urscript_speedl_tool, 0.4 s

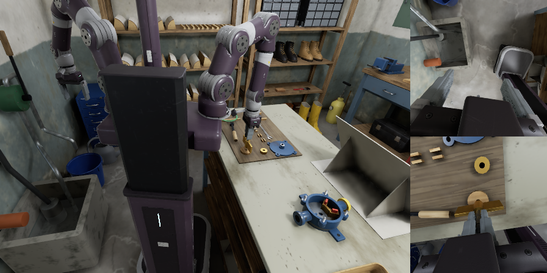R 229 606 902, 0 100 0, 21 0 -98, 11. L -626 453 997, 0 100 0, 100 0 -8, 94. Base. Camera 716, 1 56 83, 100 -2 0

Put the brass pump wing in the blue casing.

speedl(in_tool([0.054, 0.164, -0.090, 0.00, 0.00, -0.02]), a=5) # right
rq_move(254) # right
speedl(in_tool([0.000, -0.002, 0.001, 0.00, 0.00, 0.00]), a=5) # left
rq_move(0) # left
set_base([0.000, 0.000, 0.000])
